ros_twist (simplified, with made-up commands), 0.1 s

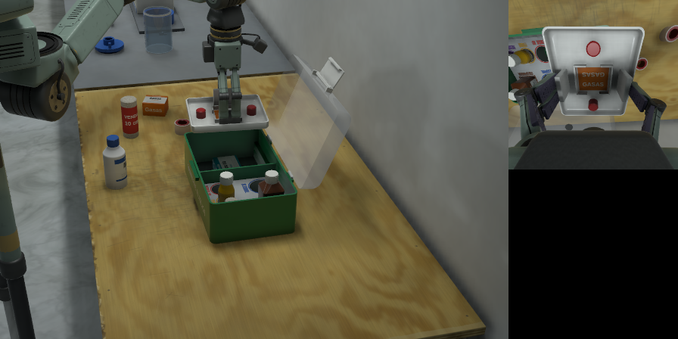R 592 -144 181, 0 0 -100, 30 95 0, 107. Base. Camera -32 -1453 883, 40 76 -51, 89 -46 2

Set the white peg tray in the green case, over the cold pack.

twist: {linear: {x: -0.019, y: -0.081, z: -0.125}, angular: {x: 0.08, y: 0.01, z: 0.23}}
gripper: {position: 0.104}
cmd_vel: {linear: {x: 0.000, y: 0.000}, angular: {z: 0.00}}
